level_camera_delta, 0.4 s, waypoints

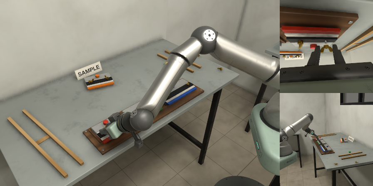R -134 703 686, -62 64 44, -58 0 -81, 31. Camera 768, 0 61 79, 100 0 0

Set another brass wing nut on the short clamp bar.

R500508501500500500469
